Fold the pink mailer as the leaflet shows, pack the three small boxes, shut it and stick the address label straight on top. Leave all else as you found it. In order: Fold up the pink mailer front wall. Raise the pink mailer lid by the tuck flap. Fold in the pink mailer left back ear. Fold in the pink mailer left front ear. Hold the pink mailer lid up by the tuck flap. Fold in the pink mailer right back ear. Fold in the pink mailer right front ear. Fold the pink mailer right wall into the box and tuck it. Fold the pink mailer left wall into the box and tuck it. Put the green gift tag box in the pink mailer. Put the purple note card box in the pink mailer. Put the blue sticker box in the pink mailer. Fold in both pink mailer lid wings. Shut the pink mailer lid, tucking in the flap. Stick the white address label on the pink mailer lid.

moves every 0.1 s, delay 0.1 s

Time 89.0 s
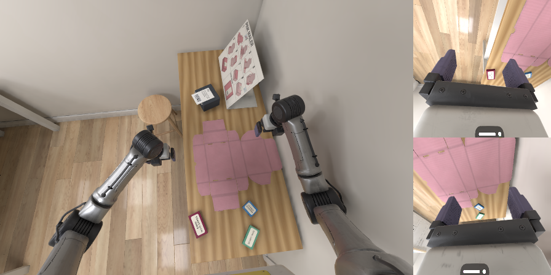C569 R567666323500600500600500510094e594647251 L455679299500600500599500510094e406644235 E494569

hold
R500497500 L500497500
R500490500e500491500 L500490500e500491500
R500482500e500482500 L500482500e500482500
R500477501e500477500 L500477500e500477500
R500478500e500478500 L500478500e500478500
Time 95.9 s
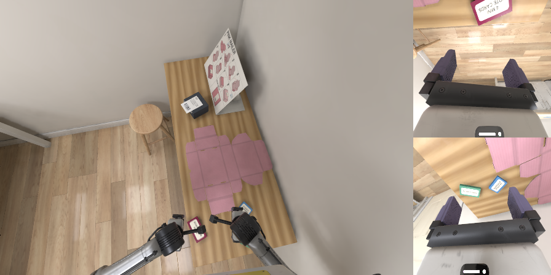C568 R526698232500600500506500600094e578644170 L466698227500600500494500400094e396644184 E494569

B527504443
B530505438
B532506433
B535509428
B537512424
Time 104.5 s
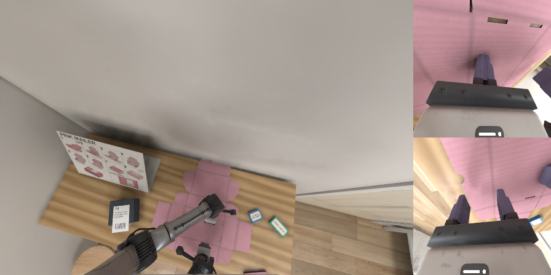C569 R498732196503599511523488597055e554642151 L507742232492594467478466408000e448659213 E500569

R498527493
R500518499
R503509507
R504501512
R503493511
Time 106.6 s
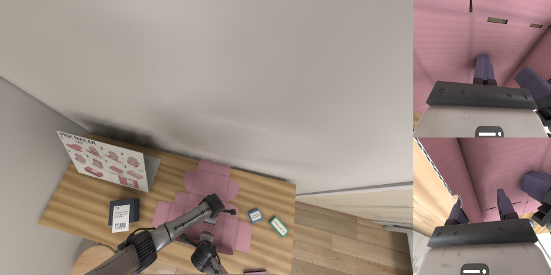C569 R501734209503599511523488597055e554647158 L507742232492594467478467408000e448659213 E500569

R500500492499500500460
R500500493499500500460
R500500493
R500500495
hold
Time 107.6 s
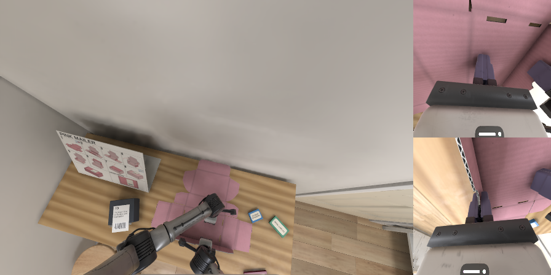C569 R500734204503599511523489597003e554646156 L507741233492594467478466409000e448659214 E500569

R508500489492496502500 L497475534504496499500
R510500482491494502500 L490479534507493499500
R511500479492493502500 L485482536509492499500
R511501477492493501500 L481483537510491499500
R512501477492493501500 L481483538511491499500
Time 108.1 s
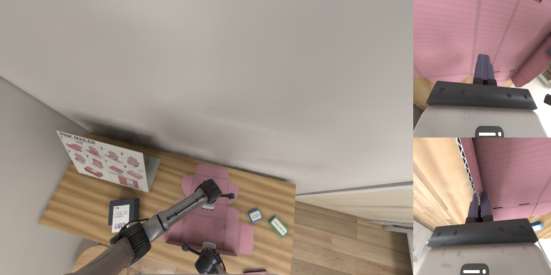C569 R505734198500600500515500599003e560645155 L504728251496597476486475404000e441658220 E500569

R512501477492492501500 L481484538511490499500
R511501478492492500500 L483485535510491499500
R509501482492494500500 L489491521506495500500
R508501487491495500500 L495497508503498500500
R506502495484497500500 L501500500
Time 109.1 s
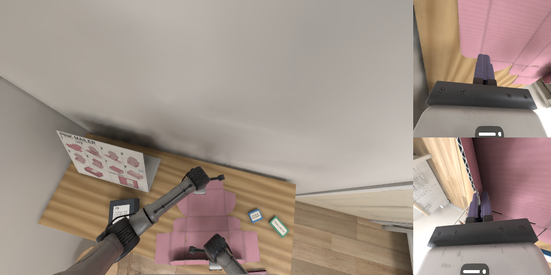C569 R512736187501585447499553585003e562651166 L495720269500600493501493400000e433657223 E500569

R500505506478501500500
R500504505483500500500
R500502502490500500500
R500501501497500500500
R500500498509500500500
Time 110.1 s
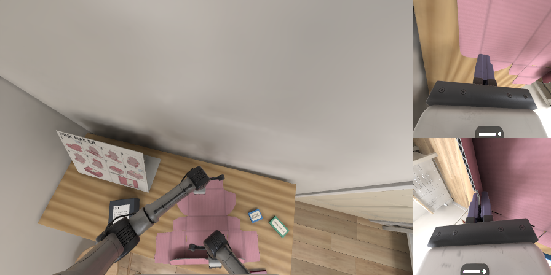C569 R512735187501588453499547588003e563650163 L495720269500600493501493400000e433657223 E500569

R501499489536500500500
R501500490536500500500
R501502491532500501500
R500502493526499501500
R499502495515499501500
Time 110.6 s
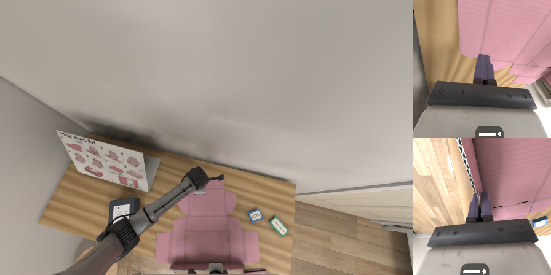C569 R512734182501599514499486599003e569638146 L495720269500600493501493400000e433657223 E500569

R499501498
hold
hold
R499501500500500500540 L501507508499500500540
R499501500500500500540 L501513517498500500540
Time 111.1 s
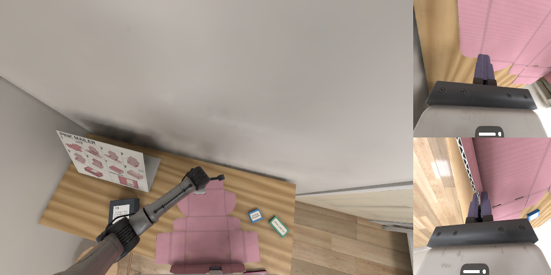C569 R512734180500596527499473596002e569636143 L495720269500600493501493400000e433657223 E500569

R500500501500500501540 L501517520498500500540
R500498500500500501540 L501519516498501500540
R500484496500500500540 L502520512499501500538
R499468493500501500540 L501520509
R498462496501505502540 L500521503
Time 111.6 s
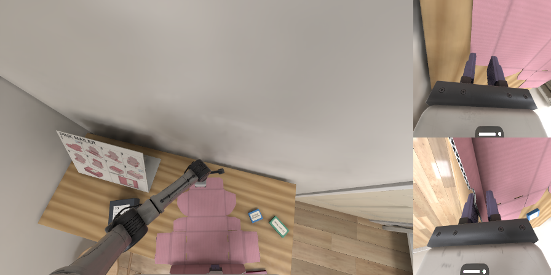C569 R512732180500596527499473596024e570635141 L496729278500599490500490401030e439655230 E500569

R497465505502511504540 L500519501
R494476521503522507540 L500511501
R490489534503530510537
R488497541504534512500
R489499543504535512500 L499500500
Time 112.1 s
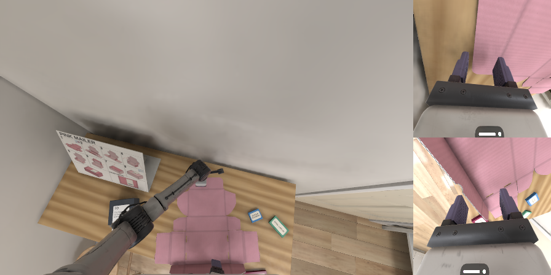C569 R509717186499595530530471591069e567628135 L496737279500599490500490401050e443655232 E500569

R490501544504535512500
R490504547504533512500
R491508549504531512500
R492512551504529512500e475520526
R494517551504526511500e492529536
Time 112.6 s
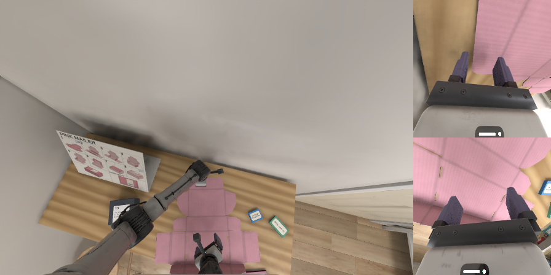C569 R504719211499592538583480552088e549633140 L496737279500600490500490400050e443655232 E500569

R496519552504523510500e497530540
R497521550504522510500e495526540
R496522546504520510500e493522540
R497526536503515508500e499520539
R499529522502510505500e501516533
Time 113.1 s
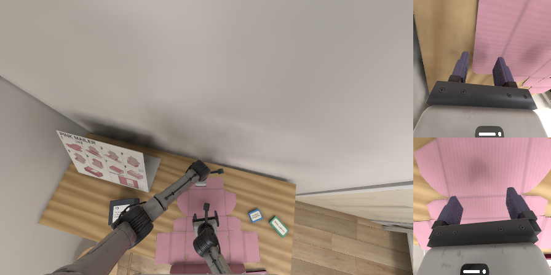C569 R501729238500589546599496509088e544647160 L496737279500600490500490400050e443655232 E500569

R501524509
R500516502
R500512499
R500510500
hold
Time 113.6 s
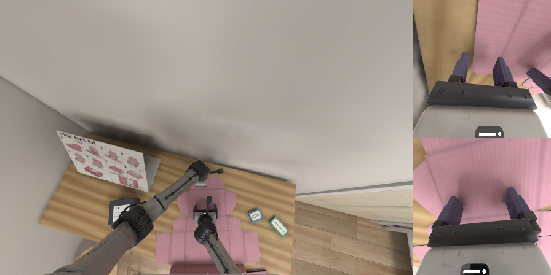C569 R501740244500588547600500501088e544651171 L496737279500600490500490400050e443655232 E500569

R500507499
hold
hold
L499508500
L499516500
L500515499
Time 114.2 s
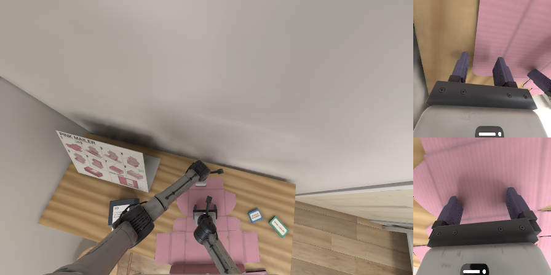C569 R501740244500588547600500501088e543652171 L496740279500599490500490401050e444655232 E500569

L500509498
L499505496
L499503493
L499503486
L499503480
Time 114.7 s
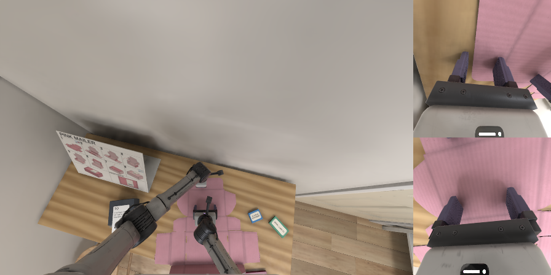C569 R501740244500588547600500501088e543652171 L496743278500600491500491400050e446655233 E500569

R500507499500500500500 L499503484498500500500
L499502488
L499498488
L499492488
L499489488
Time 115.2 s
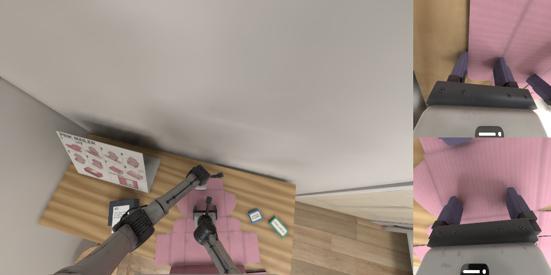C569 R501740244500589546600500501088e543651171 L496741275500600492501492400052e444656230 E500569

L499487487
L499486485
L499486485
L499489496
L499494512
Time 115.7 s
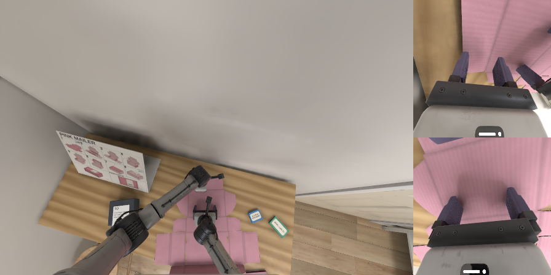C569 R501740244500588547600500501088e544651171 L496734271500600490501490400050e439657226 E500569

L500507522
L500522513
L499524505
L499518501
L499510492
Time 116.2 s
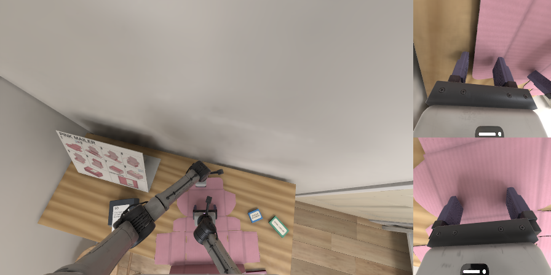C569 R501740244500588547600500501088e543651171 L496741278500599489500489401050e445655233 E500569

L500502485
L499494486
L499489491
L499487488
L499486486
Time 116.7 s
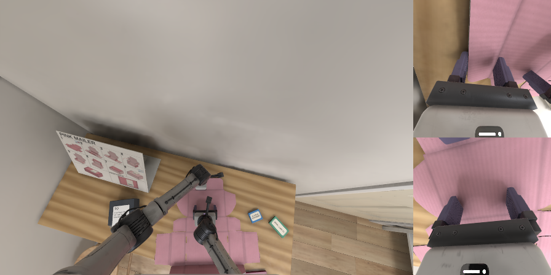C569 R501740244500588547600500501088e543651171 L496739275500600491501491400051e443656229 E500569

L499488483
L499491481
L499496480
L499502479
L499509479
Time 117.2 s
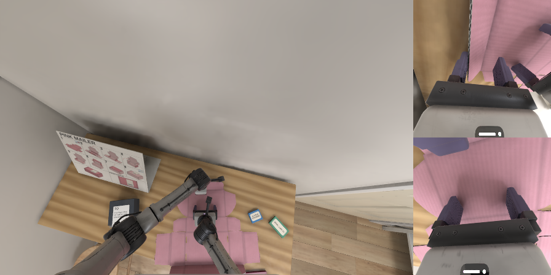C569 R501740244500589547600500501088e544651171 L496733268500600491501491400051e438657224 E500569

L499514480
L499510487
hold
L499501497
hold
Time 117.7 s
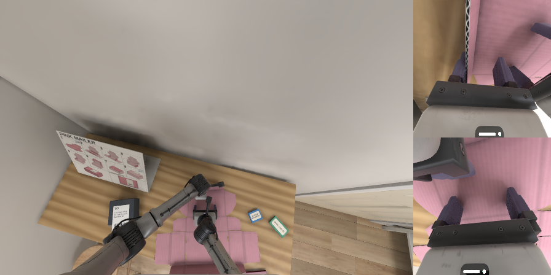C569 R501740244500588547600500501088e543651171 L496736263500600490501490400050e438658220 E500569

L499501498500500500460
L499501502502500500460
L498501505503500500460
L498500507504500500500
L498500506505500500460
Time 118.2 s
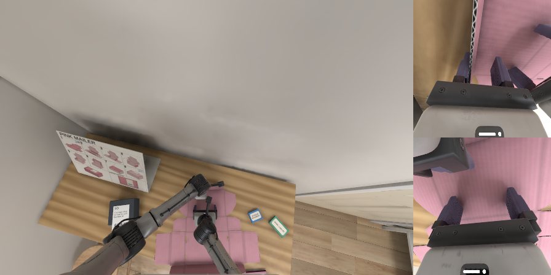C569 R501740244500588547600500501088e543651171 L496737264500600493501493400036e437658221 E500569

L498500506505500500500
L498499506504500501500
L498499504503500501500
hold
hold
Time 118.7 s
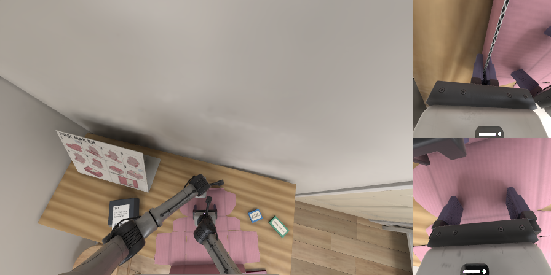C569 R501740244500588547600500501088e543651171 L496736267500600499501499400003e437658221 E500569

R501504499
R503490490
R507475479499500500500
R513475466498500500500
R518485459497500500500
R521492455497500500500e522483467
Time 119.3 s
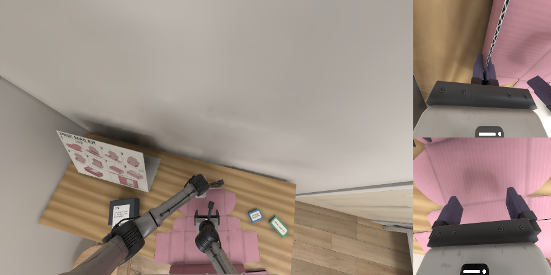C569 R504733236500589545600500501088e547648161 L495736267500600500501500400002e437658221 E500569

R521493455497500500500e522482469
R521494455497500500500e520480470
R520496456497500500500e518480473
R519502459e514482477
R515509465501500500500e507485483
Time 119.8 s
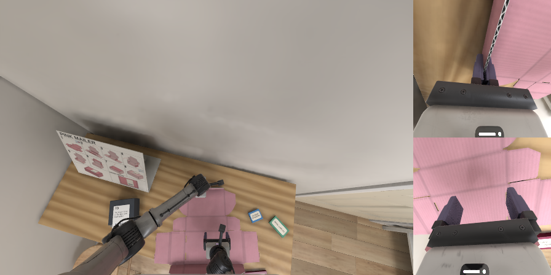C569 R515729211499592540600500501088e558637144 L495736267500600500501500400002e437658221 E500569

R509519475504500500500e495492492
R503525485506500500500e486500501
R500522492505500500500e487504505
R500516496503500500500e492505506
R500512499 L500494500
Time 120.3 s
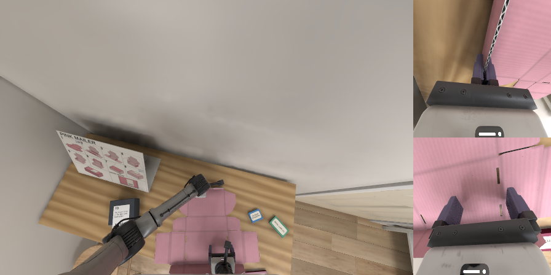C569 R519738199499589546600500501088e556634141 L495736267500600500501500400002e437657221 E500569

R500510500 L500486500
L499478498
L500470496
L500462491
L500456486
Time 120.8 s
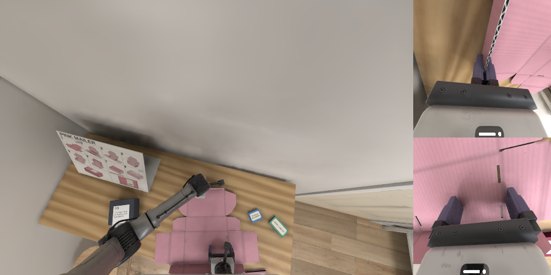C569 R519741199499588547600500501088e555635142 L495727266500600500501500400002e433657219 E500569

L500452479
L499451473
L500453464e490501476
L500456458e492500472
L500462452e493499471
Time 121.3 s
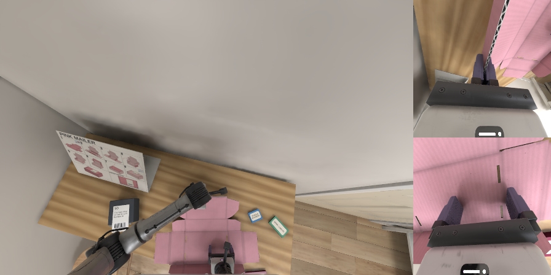C569 R519740199500588547600500501088e555635141 L495703254499600501501501400002e426657210 E500569

L500468448e493498469
L500475442e493497465
L500483440e493495463
L500491437
R500508500 L500499437
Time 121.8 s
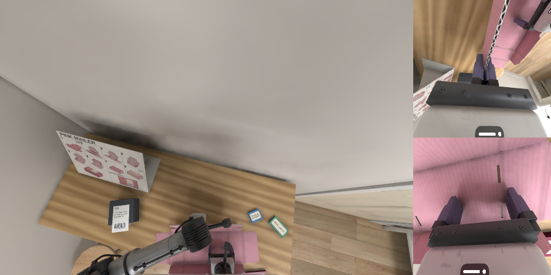C569 R519740199499588547600500501088e555635142 L496687226499600502501502400002e422656193 E500569

L500507441
L500513446
L500515456
L500512472
L500500504497500500500
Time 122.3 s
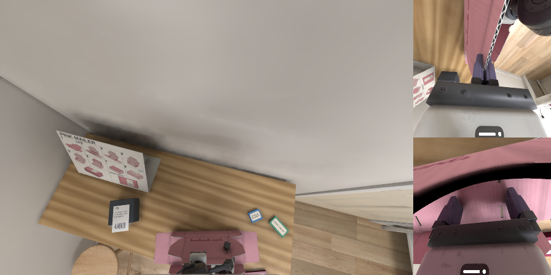C569 R519740199499588547600500501088e555635142 L496690197500600501501501400002e417651176 E500569

L499490533495500500500
L499488555493500500500
L499492564492500500500
L499501569492500500500
L499510569491500500500
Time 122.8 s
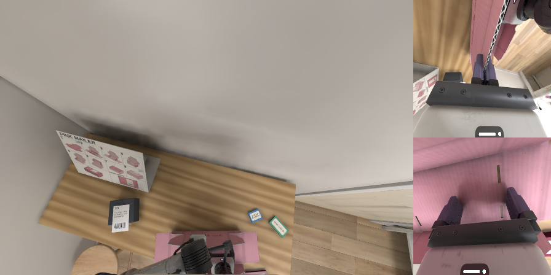C569 R519740199499588547600500501088e555635142 L496686214500600490501490400002e422655186 E500569

L499520566491500500500
L499525558491500500500
L499518535494500500500
hold
L500502500
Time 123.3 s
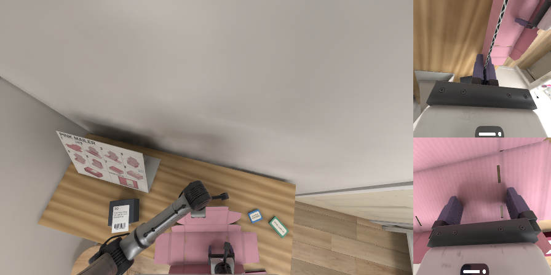C569 R519740199499588547600500501088e555635141 L495693245500597476501476403002e430658208 E500569

hold
L499500499
hold
hold
hold
L499500500500500500510
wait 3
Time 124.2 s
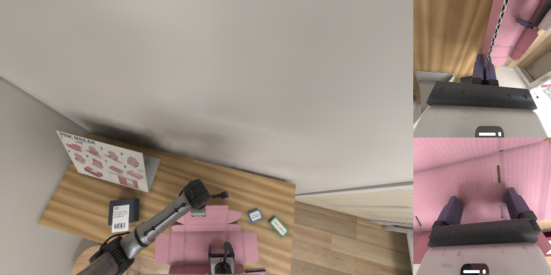C569 R519740199499588547600500501088e555635142 L495693245500597476501476403002e430658208 E500569

hold
hold
hold
Le492498511
Le484495524
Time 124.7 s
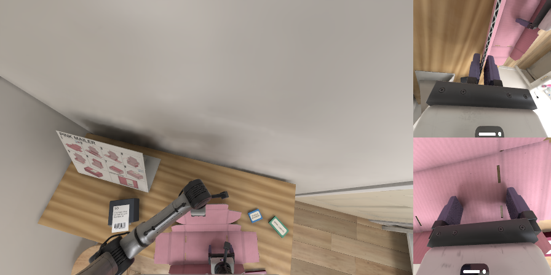C569 R519740199499588547600500501088e555635142 L495693245500597476501476403012e430658208 E500569

Le480493532
Le481491533
Le483490534
Le484488534
Le486487535
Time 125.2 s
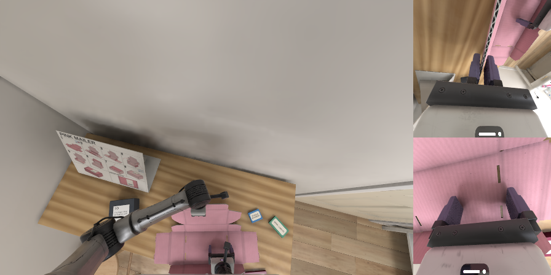C569 R519740199499588547600500501088e555635142 L495693245500597476501476403012e420654224 E500569

Le489485535
L496500500e488484532
L479498500e476484517
L460496500
L451495500
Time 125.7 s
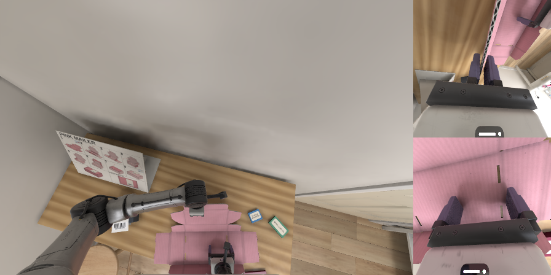C569 R519740199499588547600500501088e555635141 L492693245500597476501476403012e412646240 E500569

L452496501499498499500
L455503499497488497500
L459510497495478494500
L465516496494471492500
L471519496493467491500
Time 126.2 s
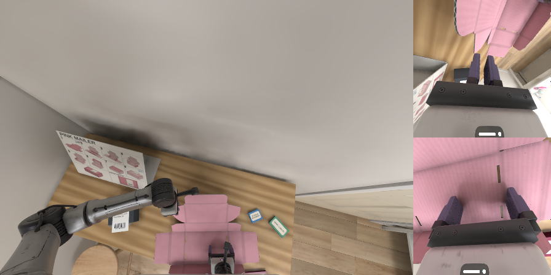C569 R519740199499588547600500501088e555635141 L468693245509596473516472405012e388636230 E500569

L473520496492465491500
L474520496492466491500
L475521496492466491500
L478524496491467491500
L484530496488468491500
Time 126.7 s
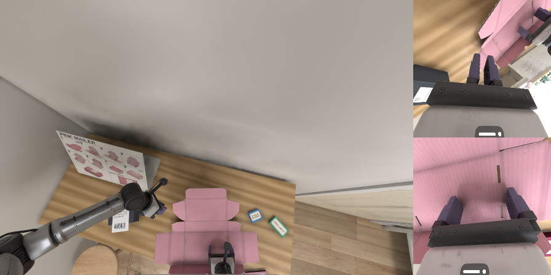C569 R519740199499588547600500501088e555635141 L453704243542587476562453437012e374627213 E500569

L490536496485469491500
L498543495482472491500
L505548495480475491500
L514547495480478491500
L520542494482481492500
